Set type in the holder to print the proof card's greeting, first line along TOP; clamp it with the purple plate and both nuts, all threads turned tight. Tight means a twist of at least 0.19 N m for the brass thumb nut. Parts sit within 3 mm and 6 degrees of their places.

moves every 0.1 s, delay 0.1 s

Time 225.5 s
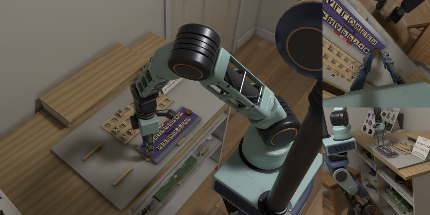C550 R485760423500600499531500405032e515620381

R518460515501505499540
R530465525500508499540
R539475533499511500540
R542484536500512500540
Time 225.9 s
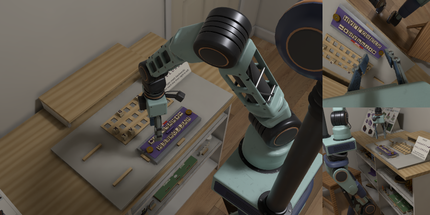C550 R494743431500600500522500402066e528611380

R539490532500510499540e512493512
R532492526500508499540e507496508
R522495518501506499537e504497506
R514497512501504499500e502498503
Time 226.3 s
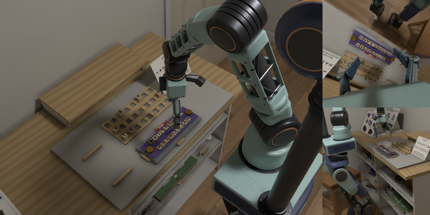C550 R510739443499600499508499400122e535607386

R506499505
hold
R500500500
hold
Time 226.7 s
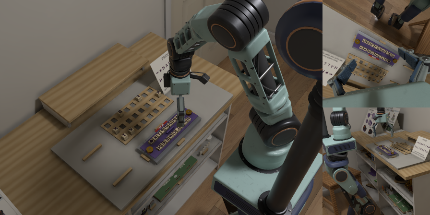C550 R512738445500600500505500400138e536606388

hold
hold
hold
hold
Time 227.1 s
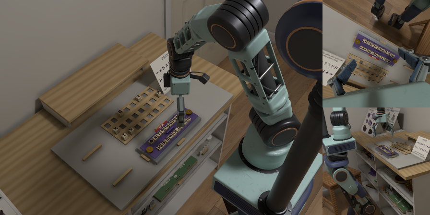C550 R512738445500600500505500400138e536606387

hold
hold
hold
hold
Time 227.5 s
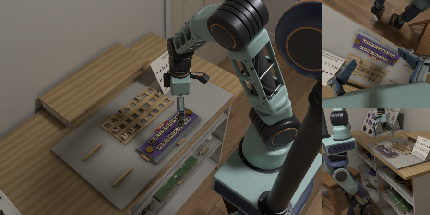C550 R512738445500600500505500400138e536606387

done
